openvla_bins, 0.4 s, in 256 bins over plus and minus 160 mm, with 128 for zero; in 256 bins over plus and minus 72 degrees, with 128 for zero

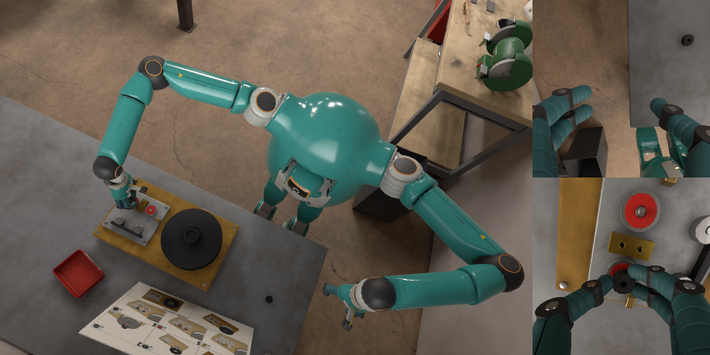R -470 73 1013, -13 43 89, -13 89 -44, 15, tips 0 -16 145, 12 15 146, -12 17 146. L 214 362 856, -15 44 89, -86 -50 10, 62, tips 0 40 146, 12 -39 146, -12 -39 147. Base. Camera 1103, 14 -43 -89

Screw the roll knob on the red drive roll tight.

129 129 128 117 164 204 0 128 128 128 128 128 128 128 128 128 128 128 128 128 128 128 126 128 128 128 128 128 128 128 128 128 128 128 128
